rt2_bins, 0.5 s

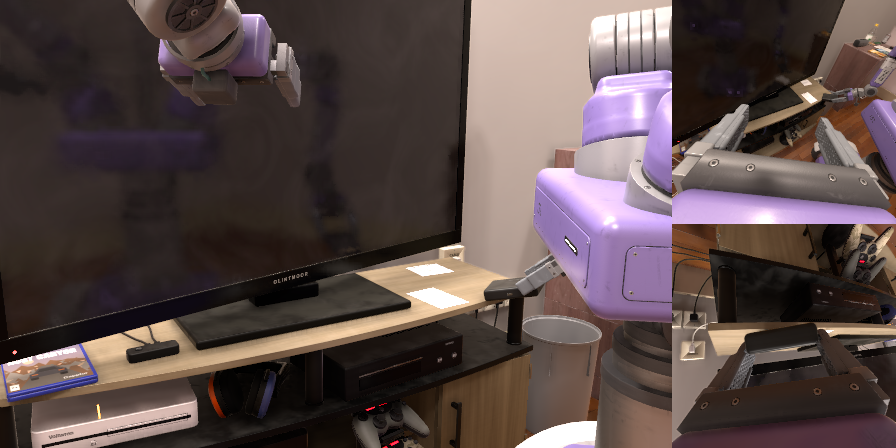R 95 -526 522, 72 -24 -65, 31 95 0, 87. L 500 98 908, 3 -93 -37, -100 -2 -1, 94. Camera 298 763 911, 15 -97 -21, -99 -15 0

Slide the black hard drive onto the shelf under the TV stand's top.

0 116 178 93 130 133 76 47 128 128 128 128 128 128 0
